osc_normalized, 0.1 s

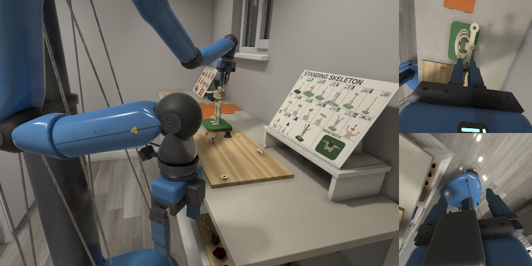R 306 -235 138, -1 0 -100, -38 -92 0, 94. L 360 753 273, -10 20 -98, 93 37 -2, 17. Base. Camera 381 -577 466, -11 93 -35, 99 12 2

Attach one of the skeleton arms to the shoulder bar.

[0.000, 0.000, 0.000, 0.000, 0.000, 0.000, -1.00, 0.003, 0.008, 0.003, -0.007, 0.000, 0.000, 1.00, 0.000, 0.000, 0.000]
